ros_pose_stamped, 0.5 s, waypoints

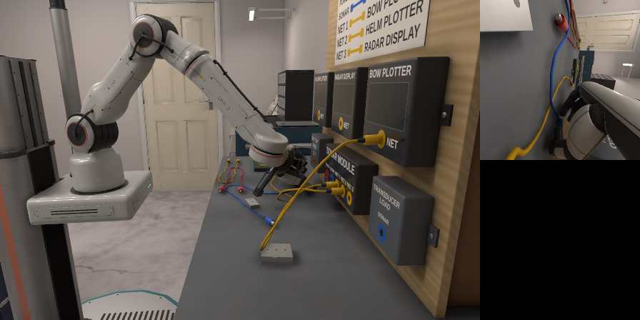R 713 -31 856, 78 20 -59, -25 97 -1, 14, tips 24 41 155, 25 92 156, 9 62 105, -14 57 94, -30 56 84. Base. Camera 448 -959 1175, 5 97 -23, 100 -5 -1
pose: {position: {x: 0.7125, y: -0.0307, z: 0.8565}, orientation: {x: -0.116, y: 0.884, z: 0.054, w: 0.450}}
gripper: {position: 0.0138}
thumb: {thumb_x: 0.0240, thumb_y: 0.0414, thumb_z: 0.1546}
index: {index_x: 0.0247, index_y: 0.0916, index_z: 0.1561}
middle: {middle_x: 0.0090, middle_y: 0.0615, middle_z: 0.1050}
ring: {ring_x: -0.0139, ring_y: 0.0570, ring_z: 0.0937}
little: {little_x: -0.0304, little_y: 0.0556, little_z: 0.0842}
base: {forward: 0.0000, left: 0.0000, turn_left: 0.000}

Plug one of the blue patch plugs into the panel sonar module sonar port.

pose: {position: {x: 0.7127, y: -0.0307, z: 0.8561}, orientation: {x: -0.116, y: 0.883, z: 0.055, w: 0.451}}
gripper: {position: 0.0046}
thumb: {thumb_x: 0.0247, thumb_y: 0.0472, thumb_z: 0.1547}
index: {index_x: 0.0259, index_y: 0.0831, index_z: 0.1564}
middle: {middle_x: 0.0089, middle_y: 0.0616, middle_z: 0.1053}
ring: {ring_x: -0.0140, ring_y: 0.0575, ring_z: 0.0937}
little: {little_x: -0.0301, little_y: 0.0557, little_z: 0.0843}
base: {forward: 0.0002, left: 0.0001, turn_left: 0.000}
